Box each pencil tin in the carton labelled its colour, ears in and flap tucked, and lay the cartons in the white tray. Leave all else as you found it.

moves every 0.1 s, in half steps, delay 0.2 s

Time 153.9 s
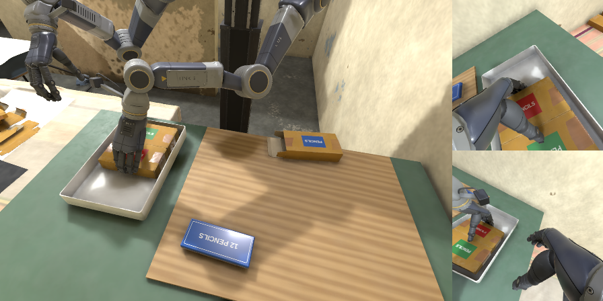C548 R388589391525597494480500402092t514493624i521600626m504600626r487600622l472600604e406592469 L432623363485594531522473594096t515512623i521394624m504393625r487393621l472395602e521584394

Lm500501500
hold
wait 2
R520500486 L502474498
R540504466 L502448496
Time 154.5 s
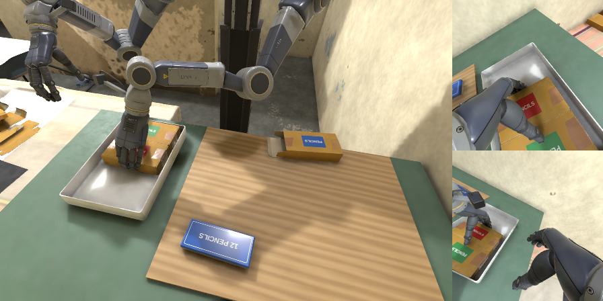C548 R388589391525597494480500402092t514493624i521600626m504600626r487600622l472600604e406592469 L432623365485594531522472593096t515512623i521394624m504393625r487393621l472395602e521584394

R560508450500502500500 L509426495
R573510440 L522420498500498502500
R578510434 L558446504498498502500
R578510432e500502462 L592478508496496502500
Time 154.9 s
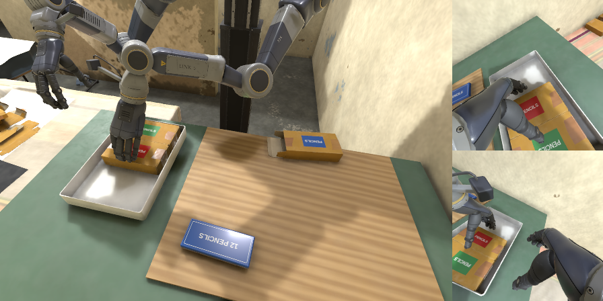C548 R398591382526597494479500402092t514493624i521600626m504600626r487600622l472600604e407594465 L433611364484594531522473594096t515512623i521394624m504394625r487393621l472395602e520582392

R578510434500502500500e498498460 L606496510494496501500
R576508434e501498454 L608500510494496501500
R576510434498502500500e503496450 L607500512496496502500
R576510434 L607500512496496502500
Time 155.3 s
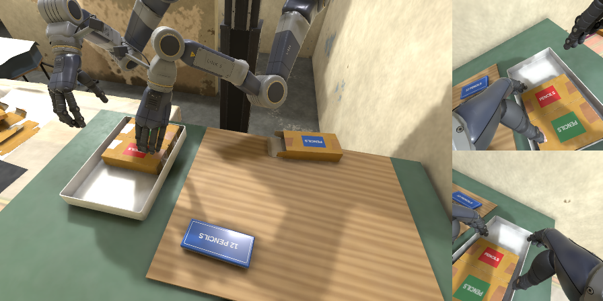C548 R417594365526597495478500402092t514493624i521600626m504600626r487600622l472600604e408594453 L455606365481595526520477595096t515512623i521394624m504394625r487393621l472395602e536592393

R575510436500502502500 L607500512494496501500
R575510436 L608500510494498501500
R576510434498502500500 L608500510496498502500e563536549
R576510434 L608500510496496500500e558532557
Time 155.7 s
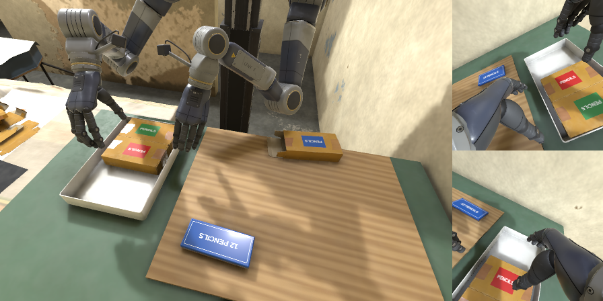C548 R431596352525597495477500403092t514493624i521600626m504600626r487600622l472600604e409593444 L475606367479595522517482597096t515512623i521394624m504394625r487393621l472395602e547600399

R576510434498502500500 L607500512496496500500e549530570
R576510434 L607502512494496501500e539528583
R575510436500502500500 L608502510494496501500e528524590
R575510436 L608500510496496502500
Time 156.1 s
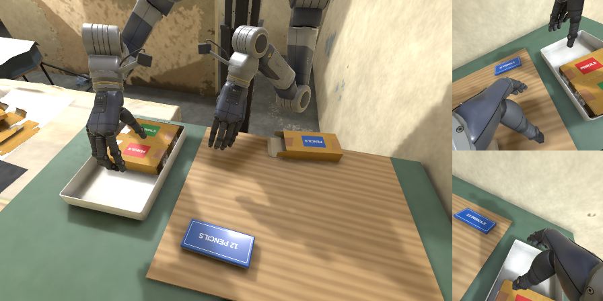C548 R448599337525597494476500403092t514493624i521600626m504600626r487600622l472600604e412589429 L498606369477596518515486598096t515512623i521394624m504394625r487393621l472395602e560608413

R574510434498502500500 L605498512496496502500
R574510434e539470436 L606500510494496501500
R574510434498502500500e543466436 L606500510494496501500
R573510436 L605500512494496501500
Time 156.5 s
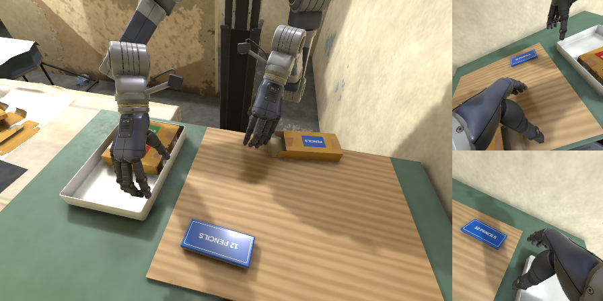C548 R465601322525597494475501403092t514493624i521600626m504600626r487600622l472600604e419584414 L522606371474596513512490599096t515512623i521394624m504394625r487393621l472395602e563612434

R573512436498502500500 L603500511494496501500
R571514435 L604500509496496500500
R560528444498502500500 L606498510496496500500
R545546459 L606500510494496501500
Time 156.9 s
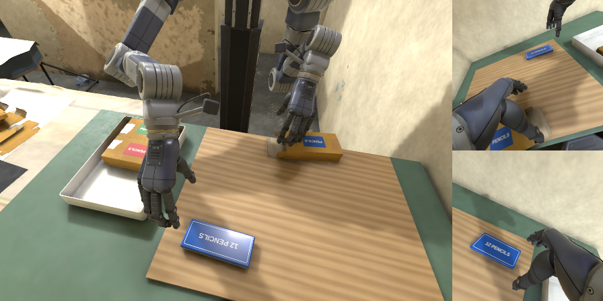C548 R482604307525597494474500403092t514493624i521600626m504600626r487600622l472600604e430577401 L545606373472596507508495600096t515512623i521394624m504394625r487393621l472395602e557611447

R523554478 L599506511494496501500
R504552496500502500500 L589516512496496502500
R496532504 L555532508
L520546504
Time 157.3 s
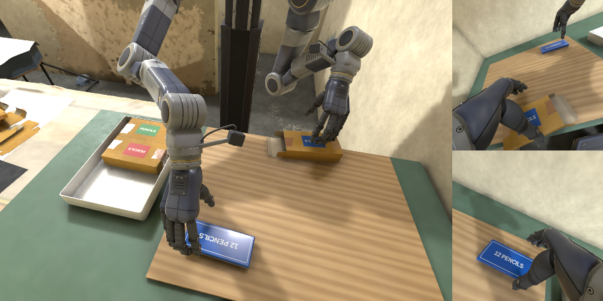C548 R490614300525597493474500404092t514493624i521600626m504600626r487600622l472600604e442574395 L567607375471596502505499600096t515512623i521394624m504394625r487393621l472395602e555612444

L502532502
L498510502
R498500502
hold
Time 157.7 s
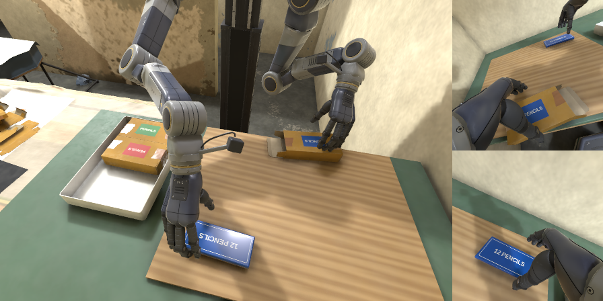C548 R490617300525597493473500404092t514493624i521600626m504600626r487600622l472600604e443576396 L572614375470595502505500600096t515512623i521394624m504394625r487393621l472395602e552611446

hold
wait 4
R498498504 L496498502
R496498504
Re494494497
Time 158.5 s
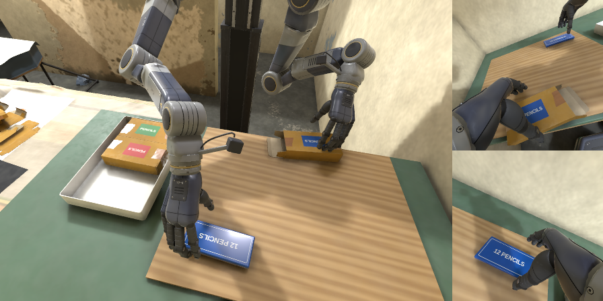C548 R490617300525597493473500404092t514493624i521600626m504600626r487600622l472600604e443576396 L572614375471596502505500600096t515512623i521394624m504394625r487393621l472395602e551611446

hold
hold
R496514502498500500500t501502500i500498500m500498500r500498500l500498501 L500518502504502500500r500501500l500501500
R494530503498502500500t501505501m500499500 L500536502506502499500t500499500m500501500
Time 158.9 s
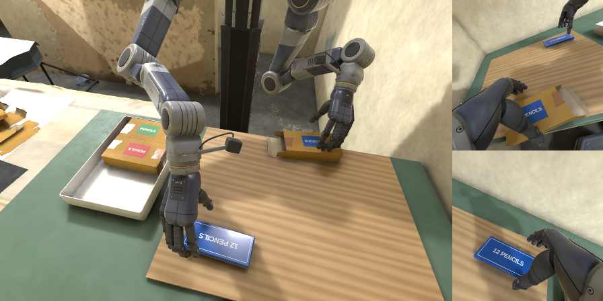C548 R489617300525597493473501404092t514493624i521600626m504600626r487600622l472600604e442575396 L572614375471596502505500600096t515512623i521394624m504394625r487393621l472395602e551611447

R492540503t500503500i500498500m500498500r500498500l500498501 L500540500506502499500
R496542504t500504501r500495500l500496502 L500538500t500497501i500508501m500504500r500505500l500502501
R498540504t500509501i500496501m500497500 L500538502502500500500t500489501i500516501m500512500r500513500l500508505
R500532502t500506500i500494500m500493500r500494500l500496502 L500532504t500485501m500512500l501512506
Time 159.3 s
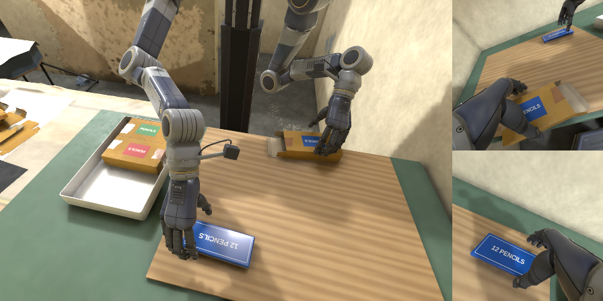C548 R488623300525597493472500404087t515497625i521598626m504599625r488599622l472599605e442577397 L572620375471595506506496600096t515511623i521394624m504394625r487394621l472397602e550611448

R500516502t500508499i500490499m500488500r500489500l500490503 L500516502t500492501i500502500m500512500r500511500l500505503
Rt500507499i500492499m500488500r500489500l500489502 Lt499492502i500502501m500498500r500501500l500497499
Rt500509500i500491500m500488500r500489500l500492501 Lt499486503i500506502m500499501r500502501l500498499
Rt500502500i500499500m500501500r500501500l500498500 Lt499478503i500510501r500502501l500501500
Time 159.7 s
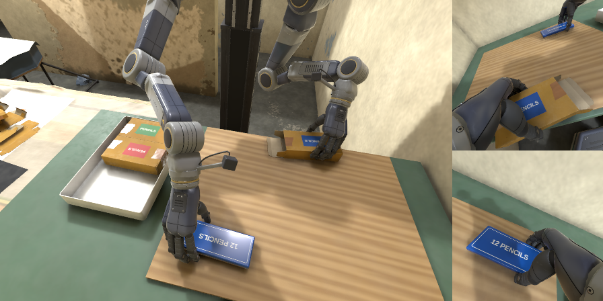C548 R488630300525597493472500404069t515505625i521589626m504589626r488589622l472590609e443580398 L572626375471595506507495600088t516507624i521404625m504405625r487405621l472402606e548610451

Rt500510500i500498500m500501499r500500499 Lt499479503m500503500
R500500502t500518499i500496500m500500499r500499500 Lr500502500
Rt500519499i499492500m501496499r500498500 Lm500502500l499502501
Rt500518499i499490500m501493500r500497500l500498500 Li499508501
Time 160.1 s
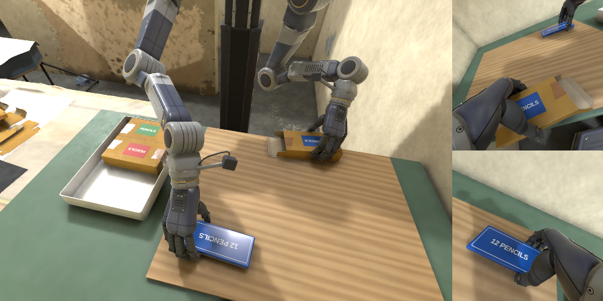C548 R488630300525597492472500404067t516506624i521587625m504588625r487587621l472585609e443580398 L572626375471596506506495600087t516506624i521405625m504403626r487404622l473401605e548610451

Ri500489500
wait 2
R498478502t499518499 L500490502
R495458506 L498476498
R494452521 L488474479500502500500t497482502i500510501r501503500l499501501
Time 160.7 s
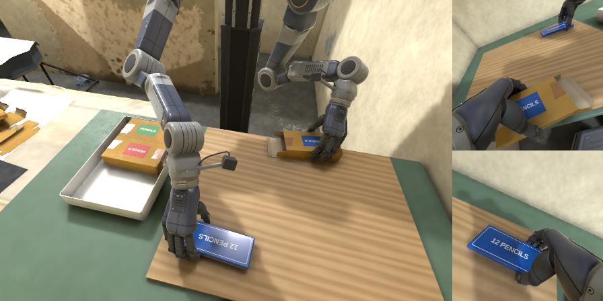C548 R488630300525597492472500404065t516507624i521587626m504587625r487587621l472583609e443580398 L572626375471596506507495600087t516506624i521405625m504403626r487404621l473402605e548610451

R493456542500498500500e466508516 L479478455500506500500
R495474564500496500500e460522532 L473488439500508500500
R497494578500494500500e463538546 L467496430500508500500i501511501m501503500l499499500
R499504584500494500500e468544553 L466498428498508500500
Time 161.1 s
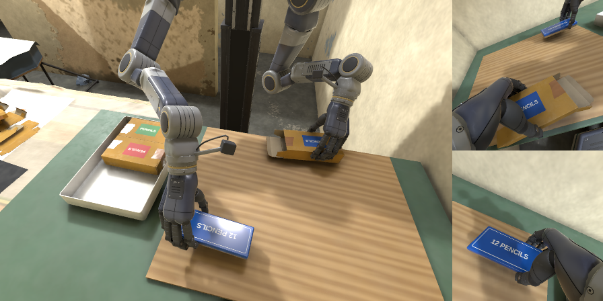C548 R486620306525597492473499404065t515507625i521587626m504587625r487587621l472583609e436582402 L569621368471595508509495599087t515505625i520404625m504403626r488403621l472402606e556612444

R499502586500496500500e474542555 L466498426498508500500
R501502587500496500500e480538556 L466498426498508502500
R501504587500494500500e483538559 L468500428498508502500t499483502m500503500r500504501l500501501
R499504586502494500500e489538561 L469504432500506500500
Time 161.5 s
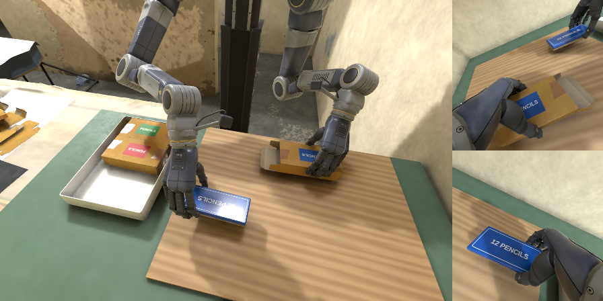C548 R486620322525597492476499403065t515507625i521587626m504587625r487587621l472583609e431589412 L563621353472595510515494599087t515505625i521404625m505403626r488403621l472401605e562612435

R499504584502494500500e493536562 L472506441500504500500
R500504572e498530556 L479510455498502500500r500503501l500499499
R500502558500496500500e501522546 L485514470
R500500534 L494510485t500483502l500497498
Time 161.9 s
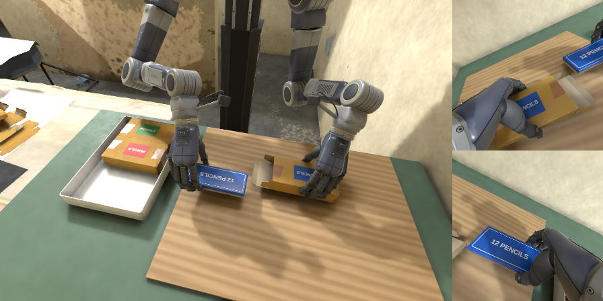C548 R486621340525597493479498402065t515507624i521587626m504587625r487587621l472583609e428598426 L556622338472595512520494598087t515505625i521404625m505403626r488403622l472402606e568610423

Lr500502500l501505502
R500500502
hold
Rt501519498m499494499r501497500
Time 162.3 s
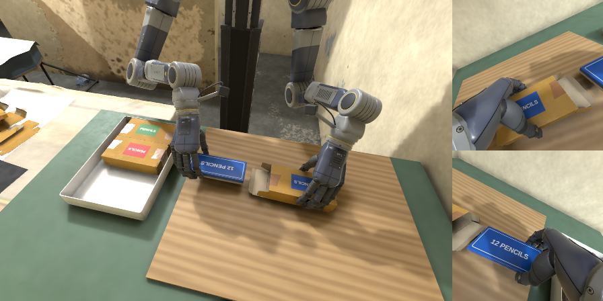C548 R486621348525597493481498402065t515507625i521587626m504587626r487587621l472583609e428601432 L554624334472595511521494598087t515505625i521404625m505402626r488403622l472400604e569610421

Li499511501r500503500l500501501
R502496502502500500500
R518490498508502499500
R537486492512502497500 Lm499503500l500499500
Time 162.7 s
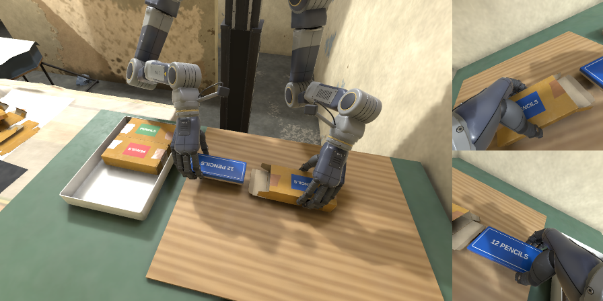C548 R486621348525597494481499402065t515507624i521587626m503587625r488587621l472583609e428601432 L554624334472595511521495598087t516505625i521404625m505403626r488403622l472403606e569610421

R558496488
R570510486502500500500 Ll500501500
R574512486
R572506488e535480454
